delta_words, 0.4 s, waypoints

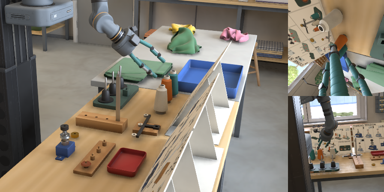R 63 533 1637, 73 67 16, -64 74 -19, 74. Base. Camera 682, 1 37 93, 100 -3 0

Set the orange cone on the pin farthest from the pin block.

R right 19 up 4 away 2 tipaway 3 cw 2 tipright 1 B500500500
